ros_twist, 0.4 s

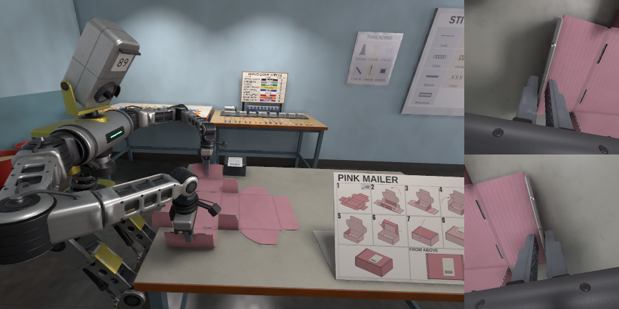R 414 -228 65, 0 15 -99, 0 -99 -15, 11. L 415 207 63, 0 -15 -99, -1 -99 15, 11. Base. Camera 533 -716 541, 0 92 -39, 100 1 4

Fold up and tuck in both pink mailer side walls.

right_twist: {linear: {x: 0.001, y: 0.006, z: 0.002}, angular: {x: -0.08, y: 0.00, z: 0.00}}
right_gripper: {position: 0.010}
left_twist: {linear: {x: -0.001, y: -0.006, z: 0.001}, angular: {x: 0.07, y: -0.01, z: 0.00}}
left_gripper: {position: 0.010}
cmd_vel: {linear: {x: 0.000, y: 0.000}, angular: {z: 0.000}}
